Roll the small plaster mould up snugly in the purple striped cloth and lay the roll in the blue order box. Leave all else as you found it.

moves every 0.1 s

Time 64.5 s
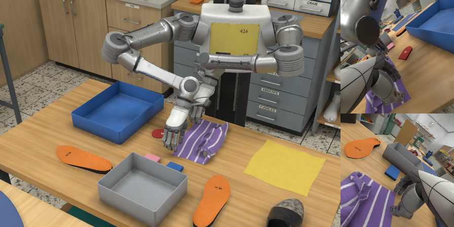C534 R510762575498600497449496414038t514523634i525578635m507578635r489578631e449687640 L532762623498600497552503585037t514476634i525422636m507423636r489421631e614683601

R500510501 L501510501
R501506501 L501506501
R501505501 L501505501
R501505501 L501504501
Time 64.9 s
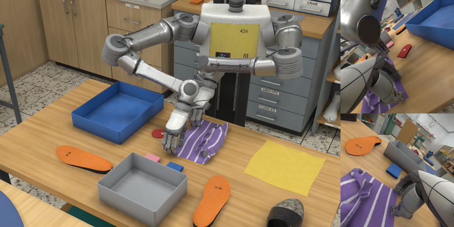C534 R510765575498600497449496414038t514524634i525578635m507578635r489578631e449689639 L532765623498600497551503586037t514476634i525422636m507423636r489421631e614685601

R501504501 L501503501
Lt500501500
Rt500500501
hold
Ri500498500m500498500r500498500 L500503500t500500501i500503500m500502500r500502500
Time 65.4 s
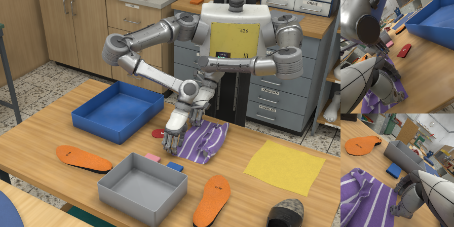C534 R510765575498600497449496414038t514524634i525578635m507578635r489578631e449689639 L532765623499600497551503586036t514475634i525422636m507423636r489421631e614685601

R501504502499500500500t501503500i500495500m500495500r500495500 L500503499t500497501i500506500m500506500r500505500
R502504503t501505500r500495500 L500503498i500506500r500505500
R502504504i500495500m500495500r500495500 L499503497t501495500i500507500m500506500r500505500
R502504504t501504500i500495500m500495500r500495500 L499504496t501493500i500506500m500506500r500505500
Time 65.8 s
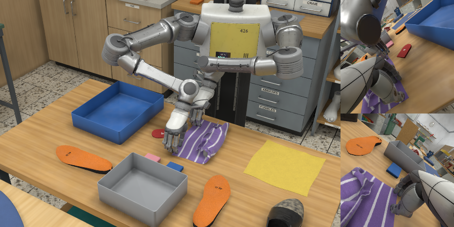C534 R511765576498600497449496414028t515528634i525572635m507572635r489572631e448690640 L532765623499600498551502586031t514477635i525430636m507429636r489427631e614685600

R502504504499500501500t501503500i500495500m500495500r500495500 L499504496i500507500m500506500r500505500
R502503503t500503500i500495500m500495500r500495500 L499504496t502491499i500507499m500506499r500505500
R502503503t500502501i500495500m500495500r500495500 L499504495t502489499i500507500m500506500r500505500
R502503504t500502501i500495500m500495500r500495500e501499498 L499504495i500506500m500505500r500505500
